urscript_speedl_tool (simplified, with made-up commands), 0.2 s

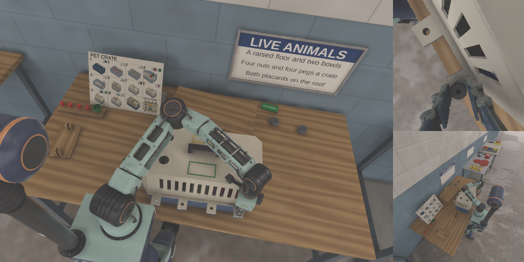R 225 1004 352, 0 100 0, 38 0 93, 28. Base. Camera 1192, 4 81 58, 100 -5 0

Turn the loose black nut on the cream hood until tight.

speedl(in_tool([0.001, -0.003, 0.000, 0.00, 0.01, -1.99]), a=5)
rq_move(178)
set_base([0.000, 0.000, 0.00])
